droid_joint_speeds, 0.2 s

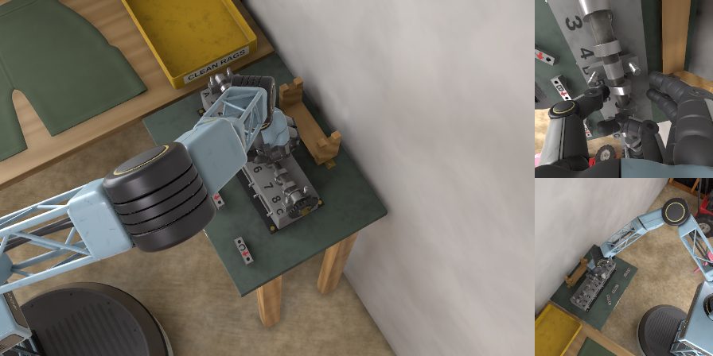R joints 26 62 43 97 114 -43 -110, 779 44 934, 10 -3 -99, 94 -31 11, 63, tips 0 -36 177, 30 47 177, 0 50 177, -30 -25 128. Torso joints 671. Base. Camera 457 -496 2252, 20 34 -92, 85 -53 -1

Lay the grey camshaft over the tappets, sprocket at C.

[0.02, -0.07, 0.02, 0.04, 0.06, -0.02, -0.01, 0.58, 0.000, 0.000, 0.000, 0.000, 0.000, 0.000, 0.000, 0.000, 0.000, 0.000, 0.002, -0.006, -0.001, 0.000, 0.000, 0.00]
